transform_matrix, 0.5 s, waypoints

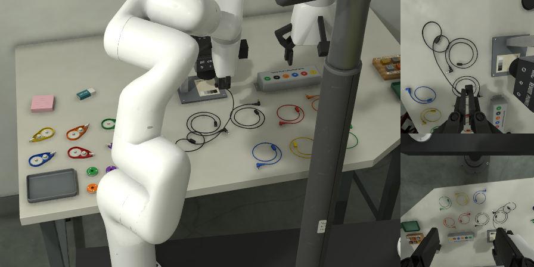R 378 -103 322, 0 0 -100, 0 100 0, 89. L 550 67 143, 10 0 -99, 99 2 10, 4. Camera -845 284 1191, 75 -8 -66, -11 -99 -1
right matrix: -1.000 0.000 0.001 0.378 0.000 1.000 -0.001 -0.103 -0.001 -0.001 -1.000 0.322; gripper: 0.089
left matrix: -0.023 0.995 0.102 0.550 1.000 0.023 -0.001 0.067 -0.003 0.102 -0.995 0.143; gripper: 0.004

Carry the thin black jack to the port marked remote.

left matrix: -0.061 0.993 0.105 0.563 0.998 0.060 0.007 0.063 0.001 0.105 -0.994 0.143; gripper: 0.000
